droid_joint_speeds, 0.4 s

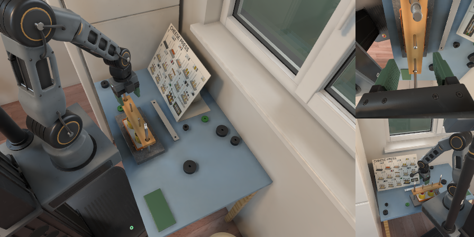R joints -15 5 140 -11 37 -63, 338 53 244, 0 -12 -99, 100 -7 1, 65. Torso joints 572. Base. Camera 44 -526 965, 42 41 -81, 74 -68 3

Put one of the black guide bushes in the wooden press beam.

[-0.75, 0.24, -0.56, -0.37, 0.58, 0.41, 0.31, 0.000, 0.000, 0.000, 0.000]
